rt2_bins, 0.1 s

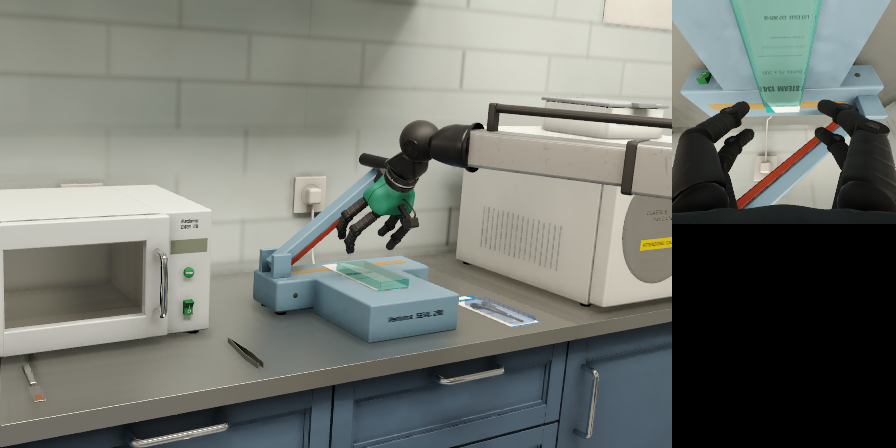R 992 -420 147, 40 -40 -83, 71 71 0, 76, tips 18 -46 147, 18 46 147, -18 46 147, -18 -46 147. Camera 726 1132 486, 20 -96 -20, -97 -22 6

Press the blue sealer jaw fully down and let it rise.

0 128 128 129 129 129 128 101 128 128 128 128 128 128 128 128 128 128 128 128
